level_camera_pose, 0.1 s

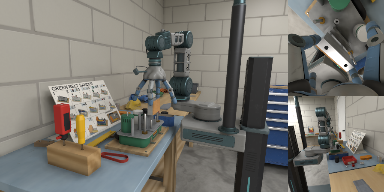R 50 166 884, 0 100 0, 31 0 95, 104, tips 0 -60 157, 98 0 155, 0 63 158, -98 0 156. Base. Camera 370, 0 17 99, 100 -1 0
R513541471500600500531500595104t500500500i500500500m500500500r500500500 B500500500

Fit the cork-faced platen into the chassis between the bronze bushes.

R512543471500600500531500595090t500518498m500471496
